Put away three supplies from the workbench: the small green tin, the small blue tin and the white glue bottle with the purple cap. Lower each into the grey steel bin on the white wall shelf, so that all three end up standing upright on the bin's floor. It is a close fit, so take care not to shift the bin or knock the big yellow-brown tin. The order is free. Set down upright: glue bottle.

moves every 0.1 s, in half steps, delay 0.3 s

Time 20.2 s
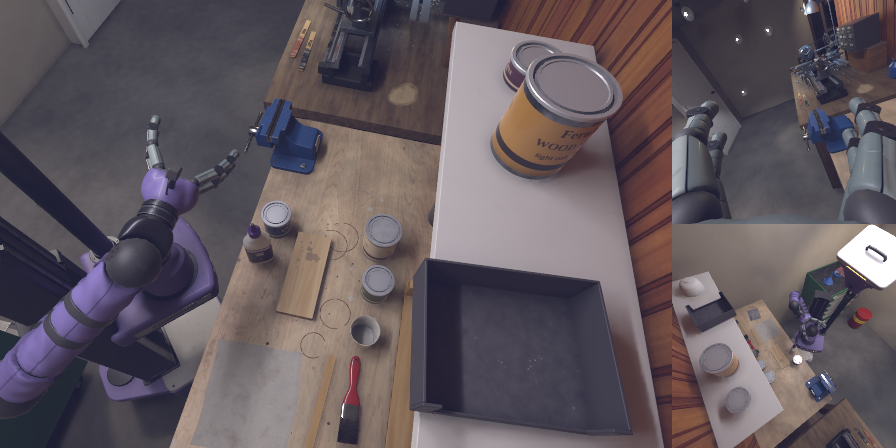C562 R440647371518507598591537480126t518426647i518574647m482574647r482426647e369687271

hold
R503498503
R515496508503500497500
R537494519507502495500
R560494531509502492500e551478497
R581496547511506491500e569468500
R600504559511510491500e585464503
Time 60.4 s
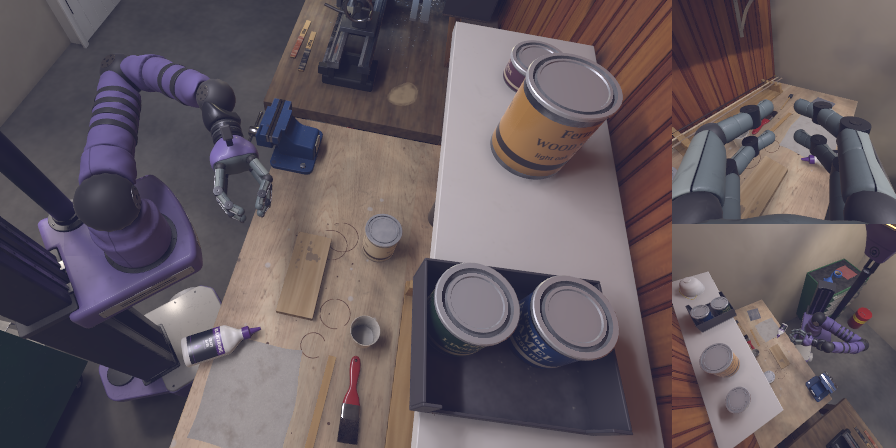C562 R466660344533520408406500466020t519482646i518518647m482518647r482482646e379672445

hold
hold
R500498494502500507500t500495500i500504500m500504500r500496500
R498498490505498515500t500490500i500510500m500510500r500490500
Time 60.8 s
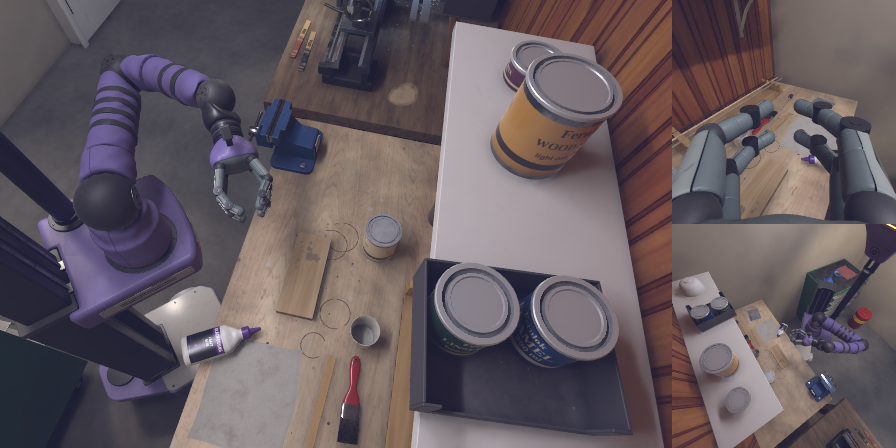C562 R466660344533520408406500466020t519482646i518518647m482518647r482482646e379672445

R496498483510498522500t500486500i500515500m500514500r500486500
R494496479513498527500t500484500i500517500m500517500r500483500
R497496476513496530500t500483500i500518500m500518500r500482500
R497498473514494533500t500483500i500518500m500519500r500481500
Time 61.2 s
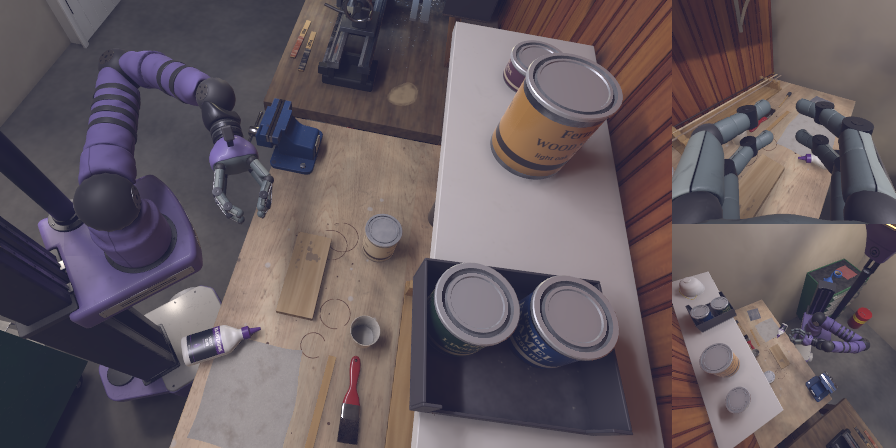C562 R466660343532523408406495466029t519477646i518522647m482522647r482478646e379668445

R495500472514492533500t500485500i500516500m500516500r500484500
R495502472513492530500
R497504470515492529500
R496504468516490530500
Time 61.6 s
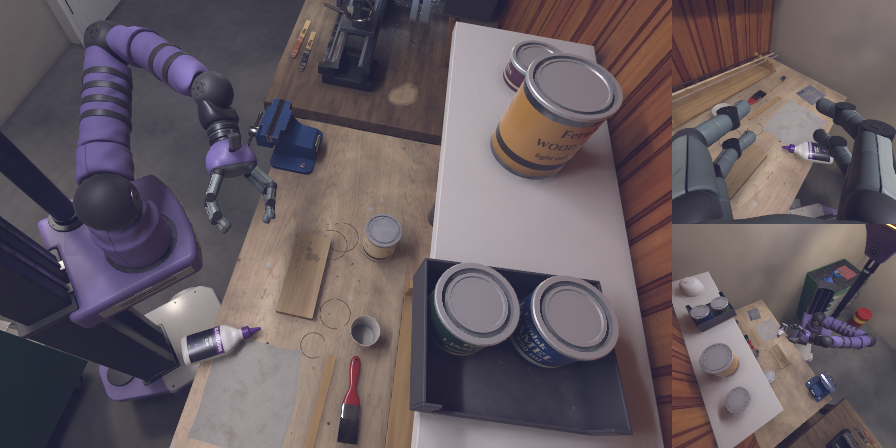C562 R465660338528539412410477462071t519456647i518543647m482543647r482457647e382647442

R495508466516488530500
R493510465515488529500
R493512465516486527500
R493514465516486527500e514420435
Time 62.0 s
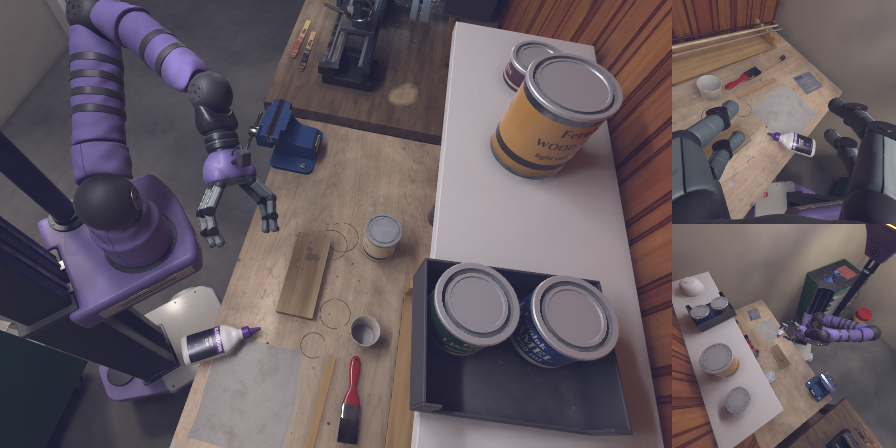C562 R464661332522555419421462452090t519447646i518553647m482553647r482447647e385627435

R493518465516484527500
R493520465517484526500
R493522465517484523500
R492524464517482523500
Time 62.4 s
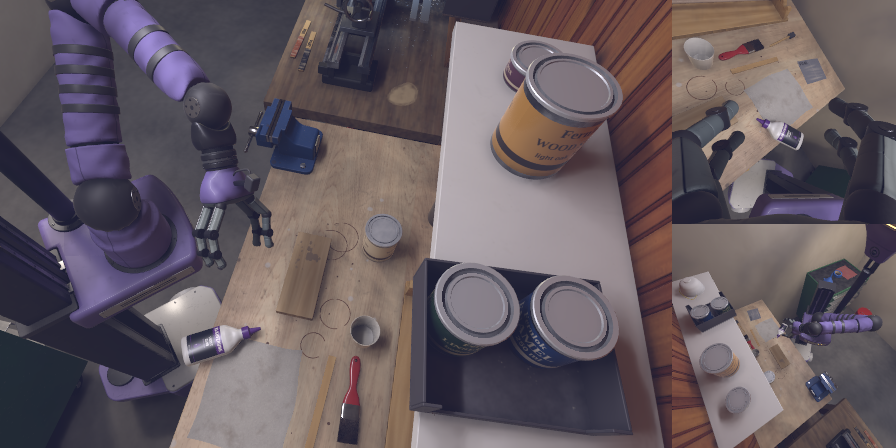C562 R462664324517568429436453440090t519447646i518553647m482553647r482447647e389609422

R491528465519480524500
R491532465520480523500
R491534468518480521500
R489536470518480519500
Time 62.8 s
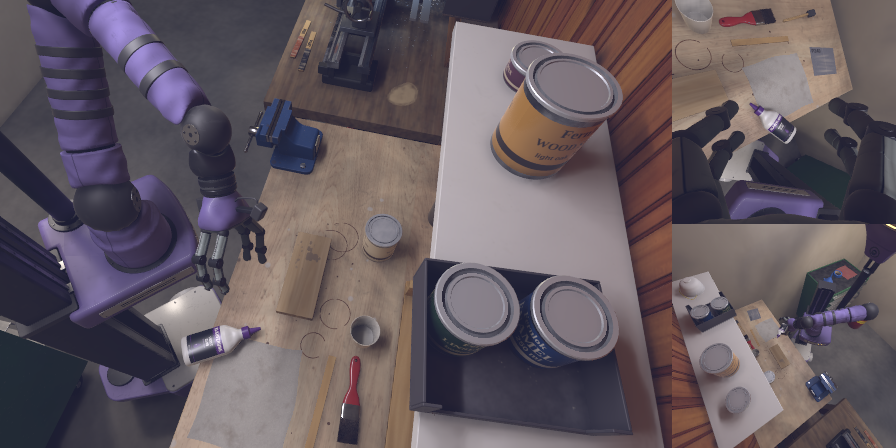C562 R461670317511580441454451426090t519447646i518553647m482553647r482447647e394594406

R489538470518478519500
R488542471521478518500
R487544473521476518500e511474393
R487546475521476516500e508482390
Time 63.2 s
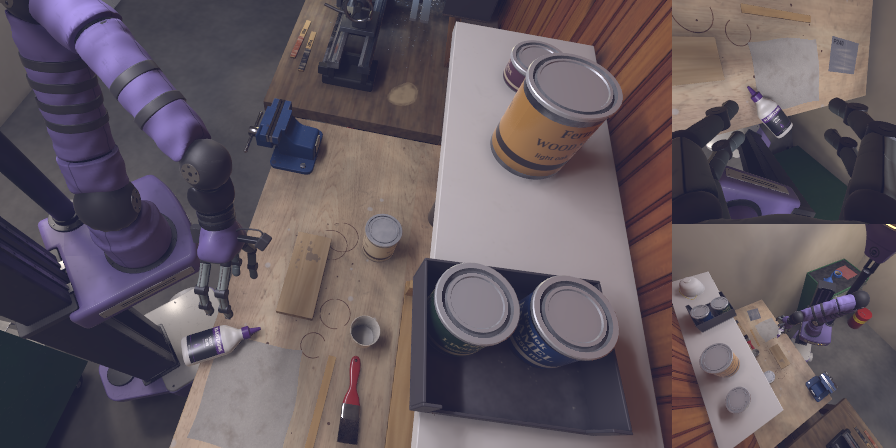C562 R459677310505589454475457413090t519447646i518553647m482553647r482447647e398585387

R487550478519476514500e507490389
R485552481521476513500e505496388
R483552483521476513500e504504386
R483554485522476511500
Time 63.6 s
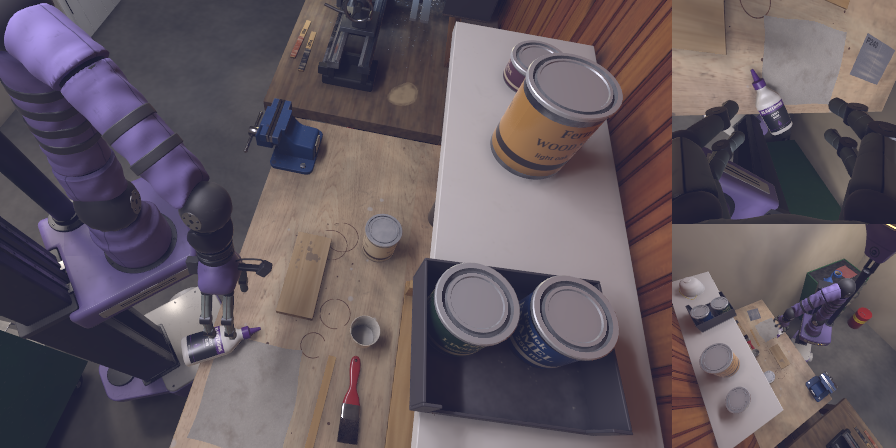C562 R456688304499595469496469405090t519447646i518553647m482553647r482447647e401579363

R484556491522476511500
R484552494519478509500
R487540497516482506500
R491528498513486503500
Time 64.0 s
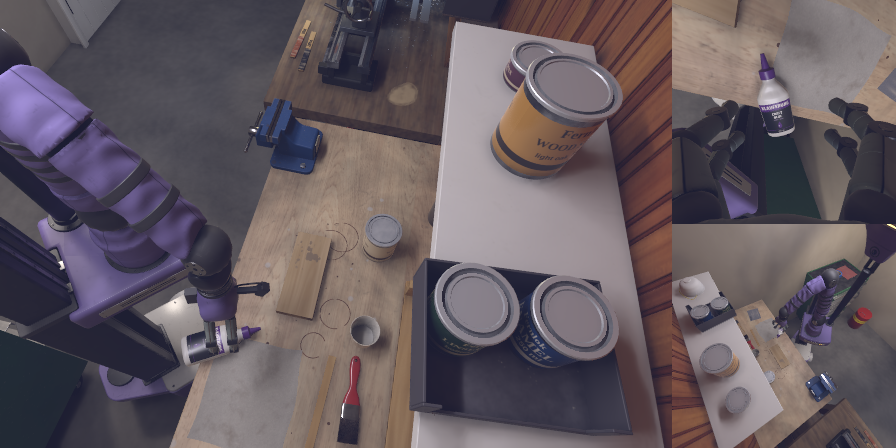C562 R452700301494599485517486402090t519447646i518553647m482553647r482447647e402580338

R496514499
hold
hold
R500500500
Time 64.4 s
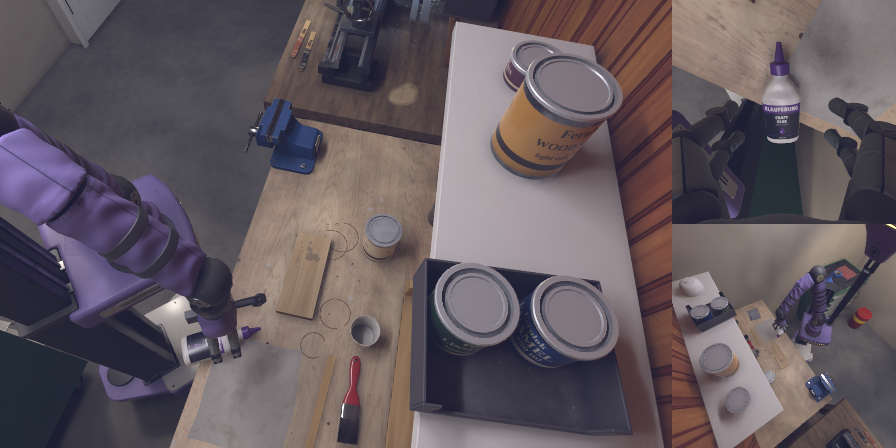C562 R449709300490599497531500405090t519447646i518553647m482553647r482447647e403585321

R500504500
R500518503
R503536505500502500500e511520457
R503552505e517530441
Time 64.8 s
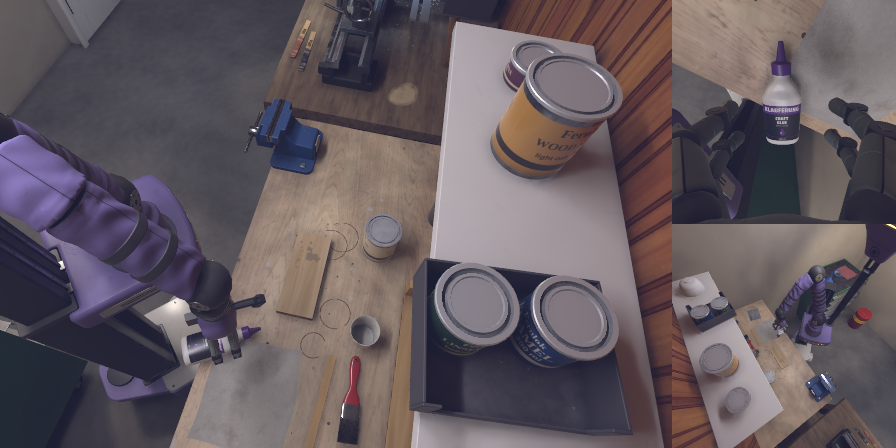C562 R449710300490599497532500405090t519447646i518553647m482553647r482447647e403585320

R502560504500502500500e523538435
R502560504e523540438
R502554501e519540445
R500542500e513534455
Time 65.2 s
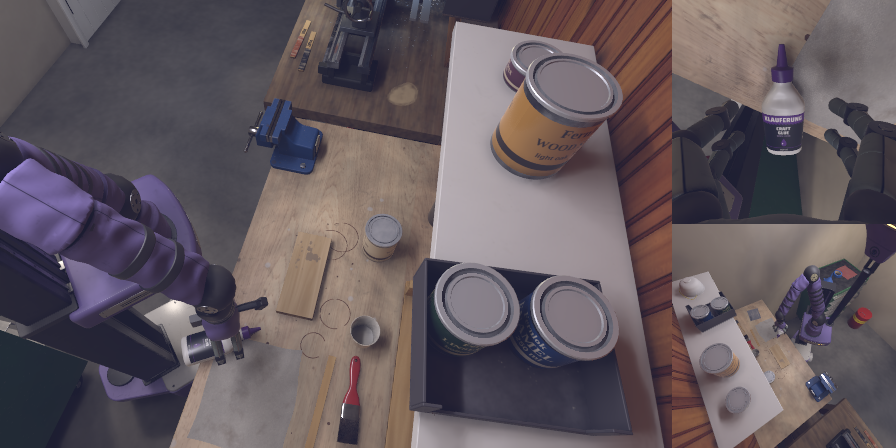C562 R449717301490599497531500405090t519447646i518553647m482553647r482447647e405589312

R498530499e505528464
R500516500e502516480
Re501504493
hold
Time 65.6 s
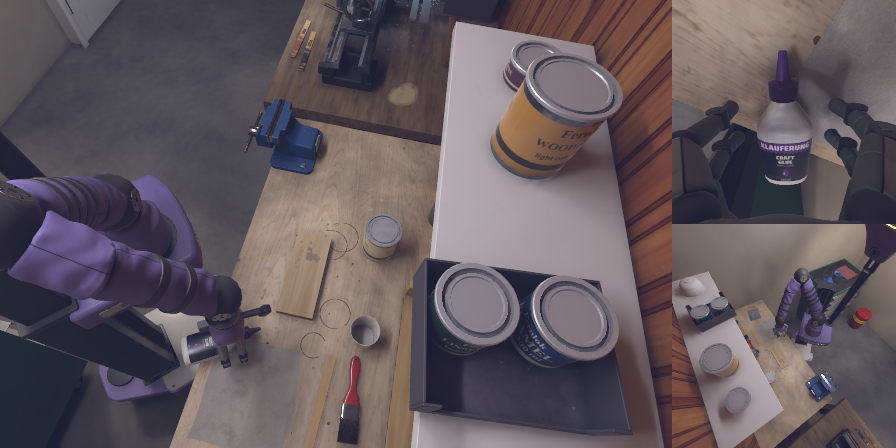C562 R450729301490599497530500405090t519447646i518553647m482553647r482447647e409597299

Rt500506500i500498500m500498500r500503500
Rt500512500i500493500m500493500r500508500
Rt500513500i500489500m500489500r500512500
Rt500508500i500489500m500489500r500512500
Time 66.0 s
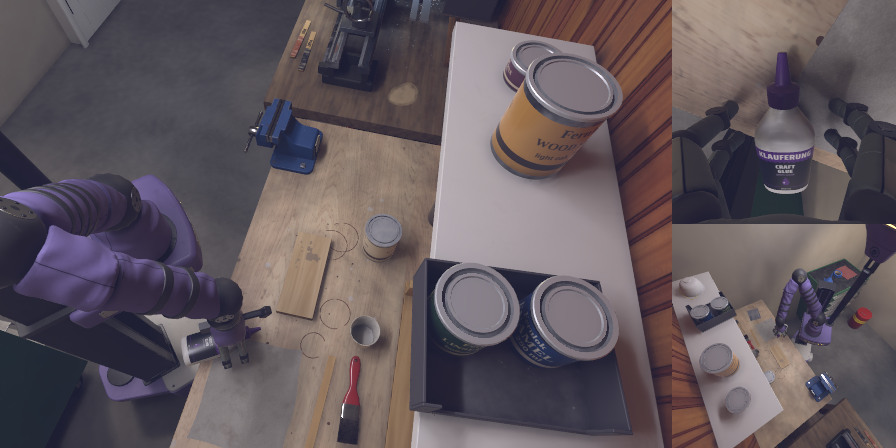C562 R450731301490599497530500405090t519447646i518553647m482553647r482447647e410600296

Ri500489500m500489500r500512500
Rt500502500i500488500m500488500r500512500
Rt500506500i500488500m500488500r500499500
Rt500511500i500488500m500501500r500499500
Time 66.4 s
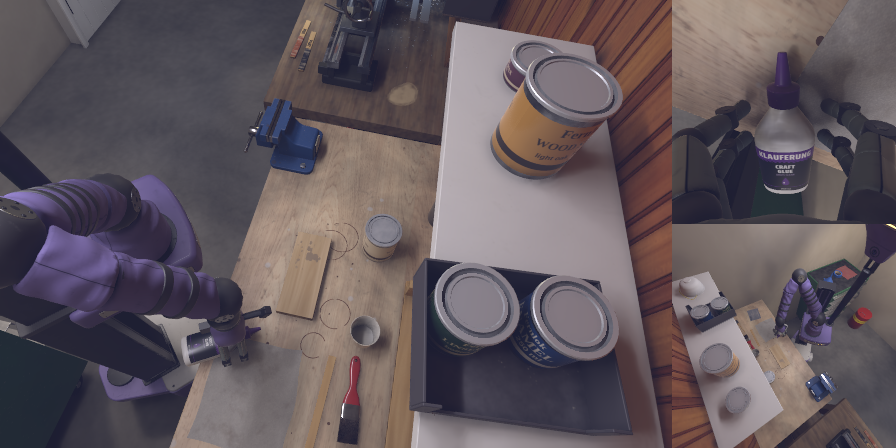C562 R450731301490599497530500405067t519460647i518543647m482543647r482458647e410600296

Rt500512500i500487499m500502499
Rt500512500i500489500r500500499
Rt500511500i500494500
Rt500505500i500499500
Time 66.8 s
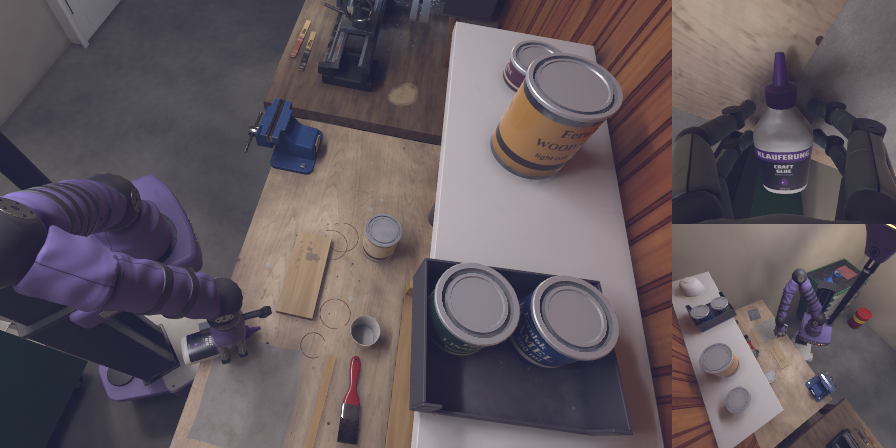C562 R450731301490599497530500405047t519467647i518530647m482537647r482459647e410599296

Rt500503499i500492498m500493500r500507500
Rt500509496i500479492m500481497r500519498
Rt500517492i500470486m500470493r500530493
Rt500513495i500478491m500479496r500523496
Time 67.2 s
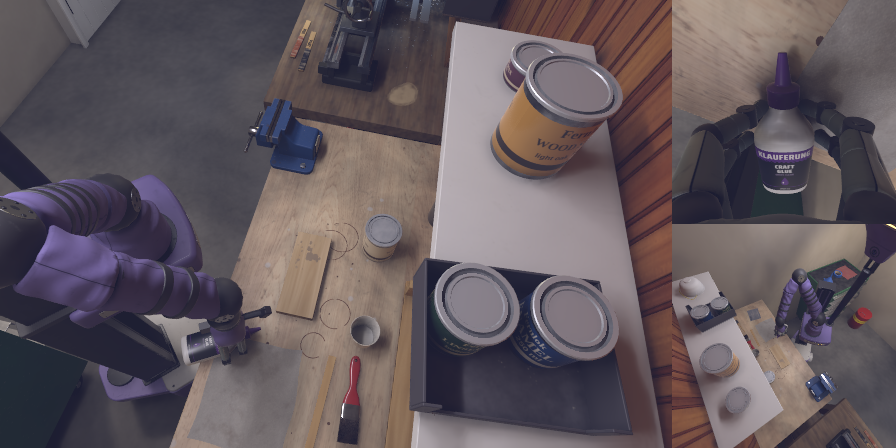C562 R450731301490599497530500405028t519478647i518522647m482540646r482459646e410599296

Ri500481492m500481496
hold
hold
hold
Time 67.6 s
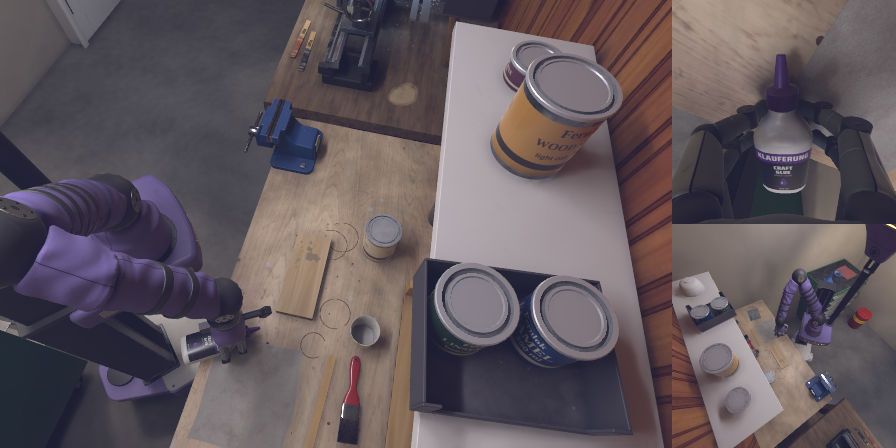C562 R450731301490599497530500405023t519480646i518518646m482535646r482462646e410599296

R506486500
R515470498500502497500
R532466494502506494500
R546468493502508491500i500483494r500523495
R556470491502510489500i500482493m500480496r500525495
R558470492503510487500t499514494i500479491m500476494r500528493
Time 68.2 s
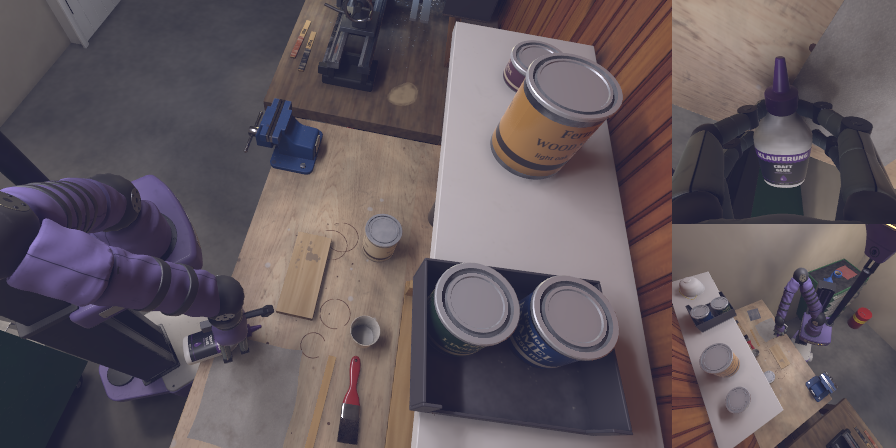C562 R452727301492600497529500404021t519480646i518517645m482535646r482462646e408598298

R551474494504508490500t499516494i500476490m500473493r500531492
R541480493502506491500t499516493i500475489m500472492r500532491
R524488497
R507494498500502497500
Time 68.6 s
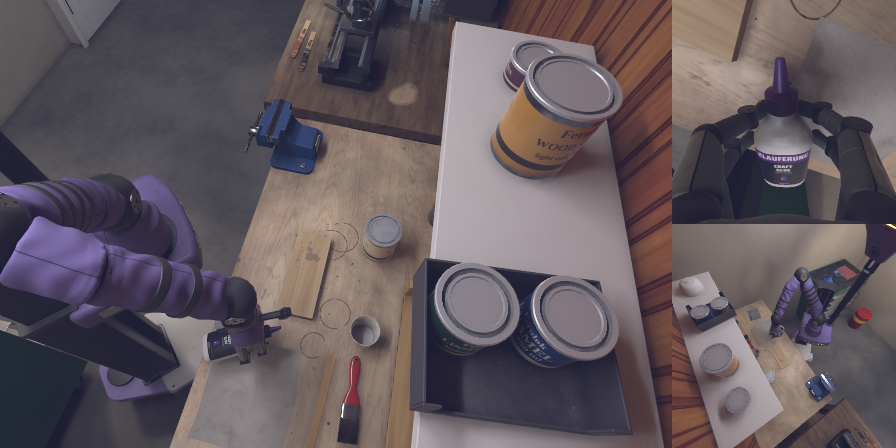C562 R465721299500600500522500403020t519481645i518517645m482535646r482462646e407598298

hold
hold
R514486496501504496500
R529474494502508489500
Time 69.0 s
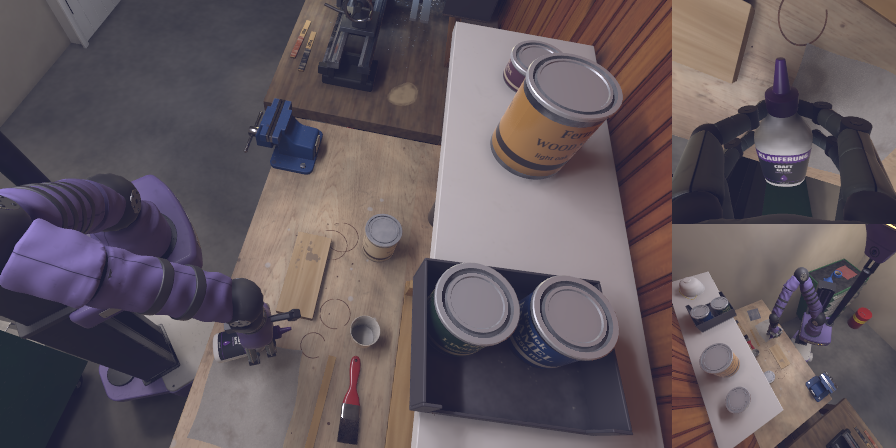C562 R469719299504600501520500402019t519481645i518517645m482535646r482462646e407598297

R540462490503512479500
R550454488502514473500
R552452487504514471500
R550454488502514470500
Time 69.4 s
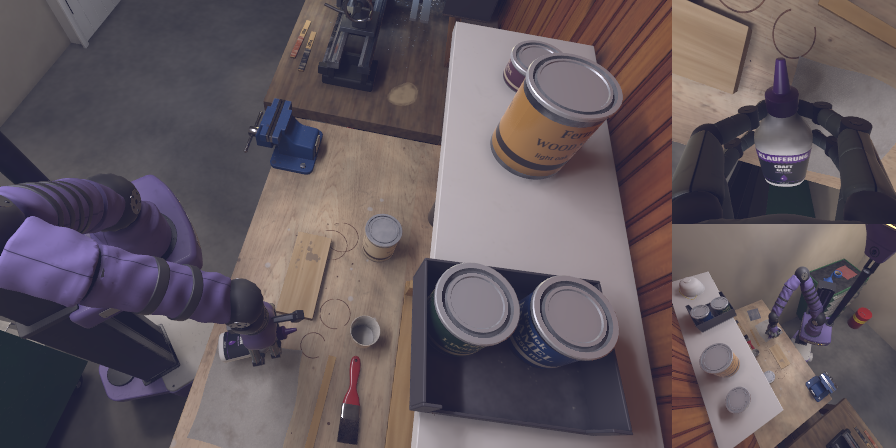C562 R474715298511599502516500401019t519481645i518517645m482535646r482462646e405598298

R546456487501514469500
R543458490501514469500
R542460492501514469500
R539462492499516470500t500515494i500476490m500471492
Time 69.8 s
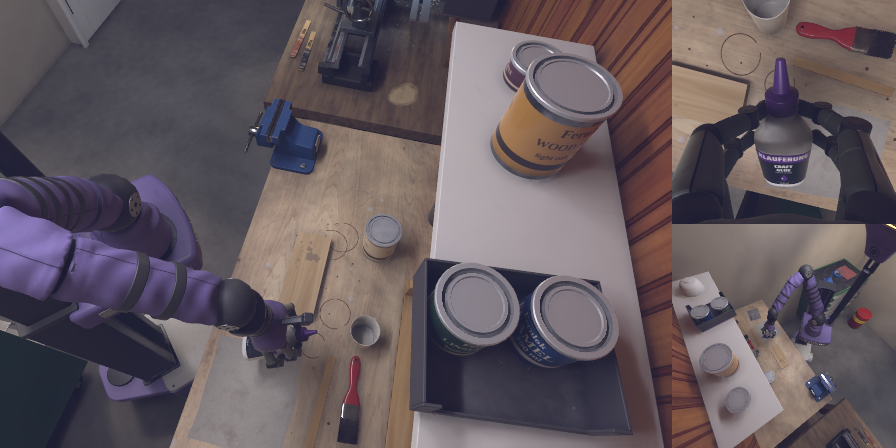C562 R485705295533594501505500400019t519481645i518517645m482535646r482462646e400595300

R536462492498516469500
R536464492497514470500
R533466492497514470500
R534468495495514469500
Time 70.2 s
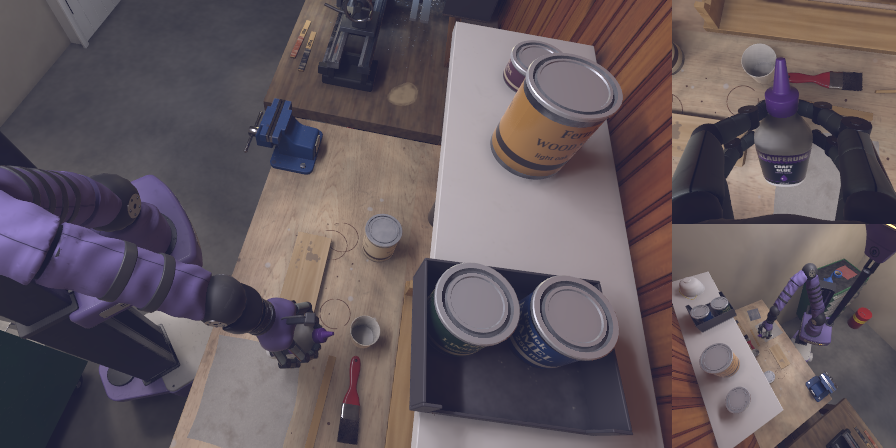C562 R495696293554584496493500400019t519481645i518517645m482535646r482462646e397592304

R531468495494512468500
R531468495494512468500
R531468492492514469500
R529470494491514471500e525500508
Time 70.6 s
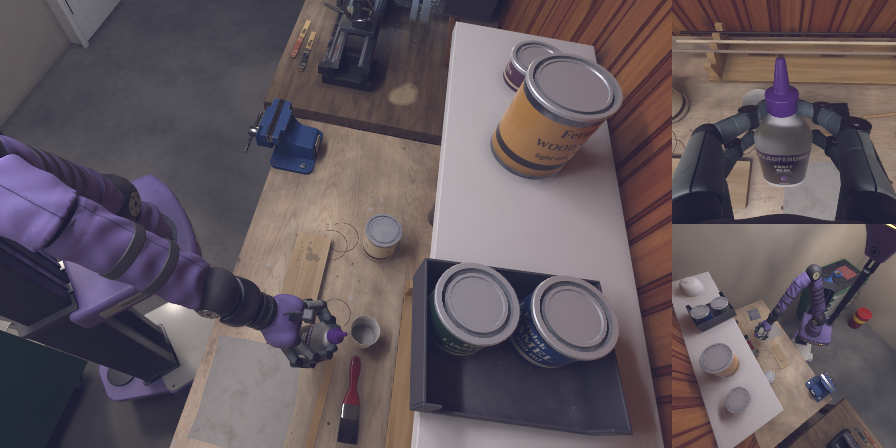C562 R504689291572569487482500402019t519481645i518517645m482535646r482462646e401587314

R528472495491514471500e516508488
R525474493491514471500e517514478
R525472496489514470500i500477491e519518469
R524474497490512472500e520522462
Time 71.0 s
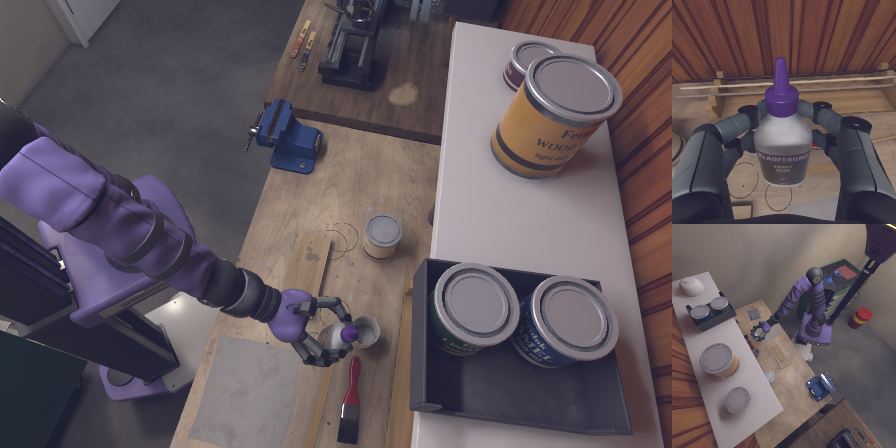C562 R511682290584549476473500404019t519481645i518517645m482535646r482462646e407586320

R518480495493510478500e519522463
R511486496493508483500e515518471
R506492500e509512484
Re501504496
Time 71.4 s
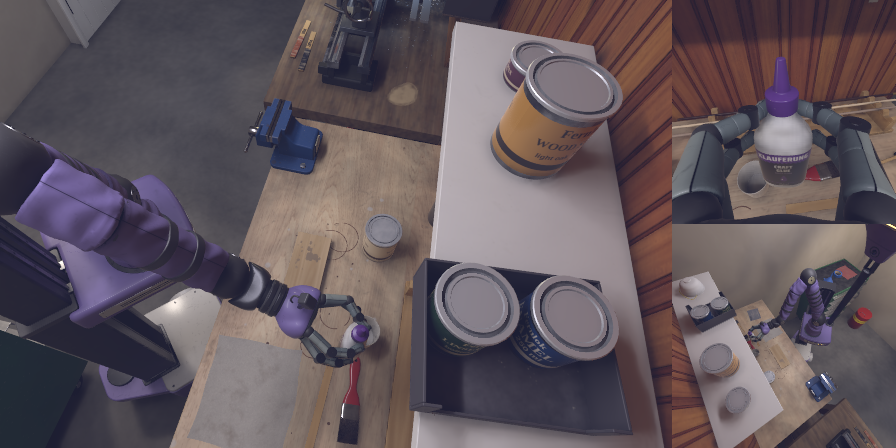C562 R516676288589529465463500407019t519481645i518517645m482535646r482462646e411589313

hold
hold
R494478498501504498500t499514495r501532490
R485454492501508498500e470476537
R477430490500512500500
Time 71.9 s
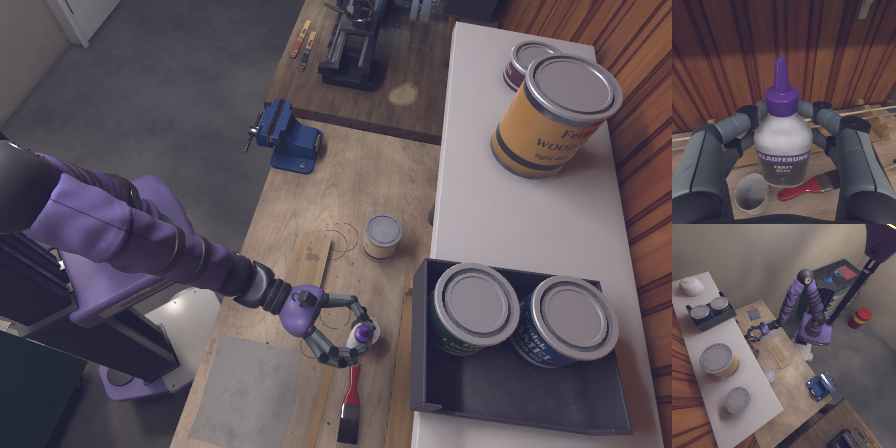C562 R517674288589523462461500408019t519481645i518517646m482535646r482462646e413592309

R473416485500516500500
R476406485500518500500
R478404483500518500500
R477404480500518500500
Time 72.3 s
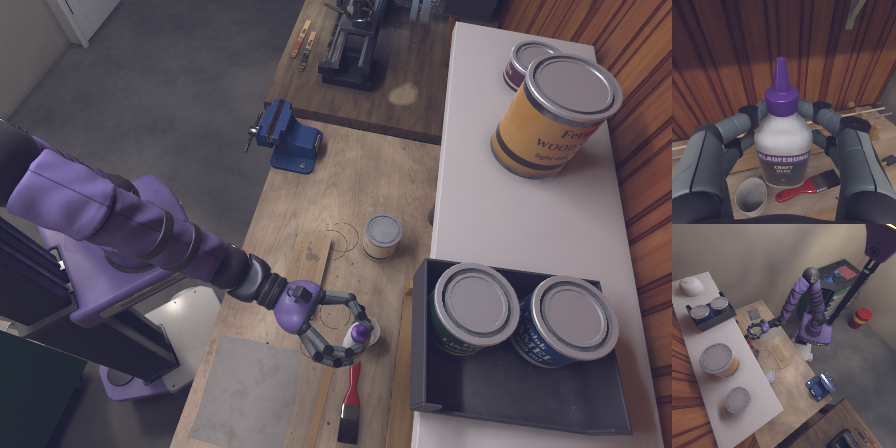C562 R514665286587523457456500410019t519481645i518517646m482535646r482463646e408586318

R479404482499518502500e498494639
R480402480499520502500
R482400479498520499500
R481404476498520499500
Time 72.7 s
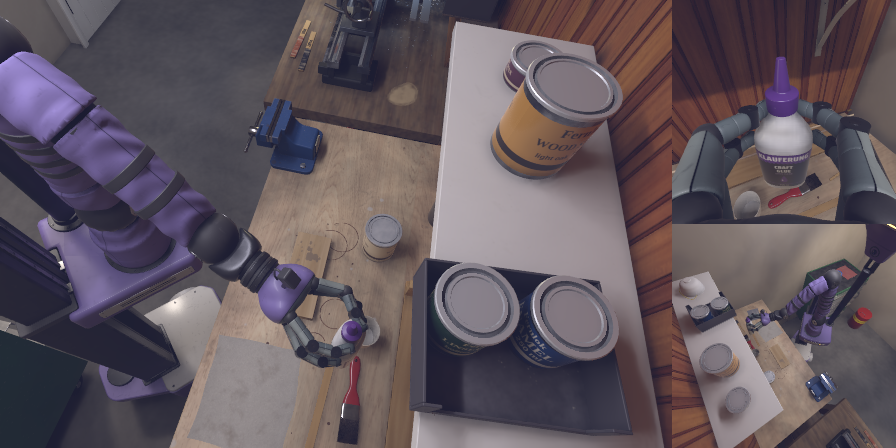C562 R509645282581523446444501417019t519481645i518517646m482535646r482463646e402579349

R487404475500518500500
R488402474500518500500
R488402474500518500500
R491404474500518500500
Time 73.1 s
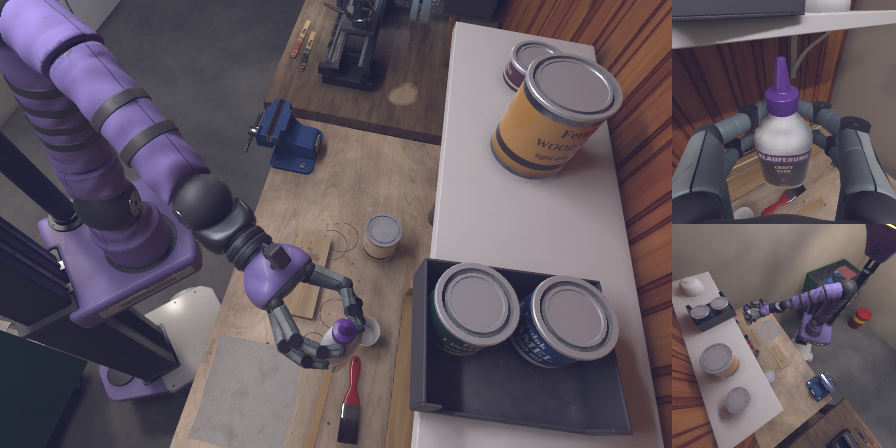C562 R505624277572523434432500426019t519481645i518517646m482535646r482463646e402580370

R494404473498520499500
R497404470498520499500
R498404472500518500500
R498404469500518500500
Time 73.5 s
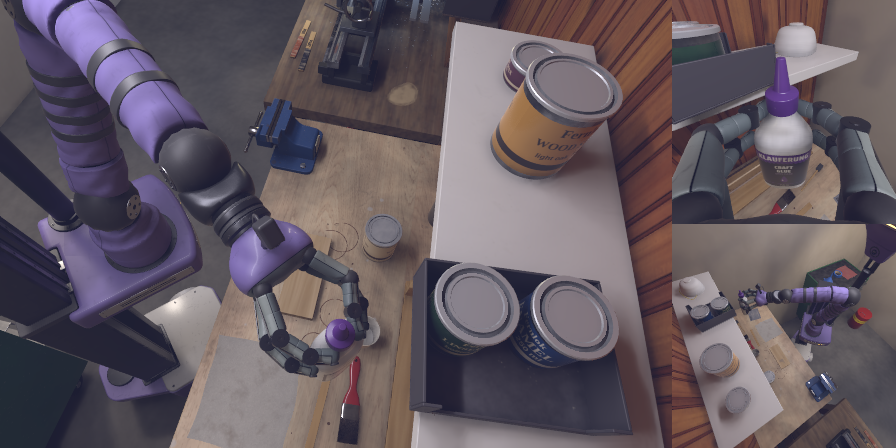C562 R502602271562524425423500436019t519481645i518517646m482535646r482463646e408583379

R499404467500518500500e553508470
R504406469498518499500e551508457
R504410469498516499500e552508450
R504428474498512499500i501478491m501471491r501531490
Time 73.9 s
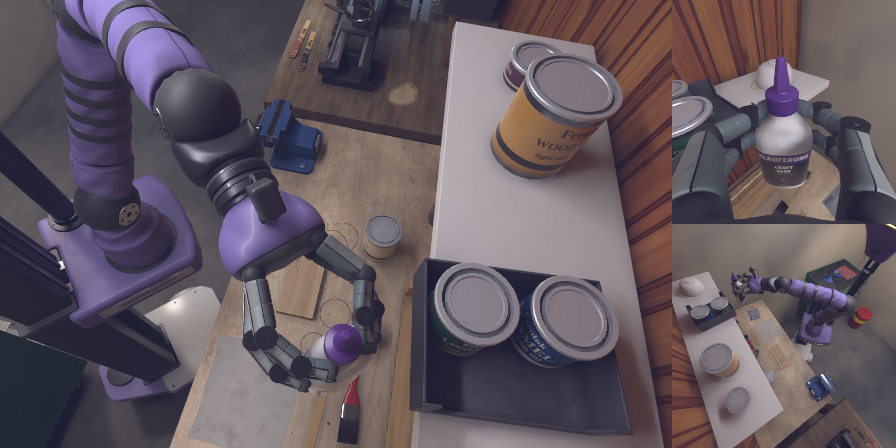C562 R502581264551524417415500448019t519481645i518517646m482535646r482463646e421586380

R503448481498510499500
R501472490
R501490498
hold
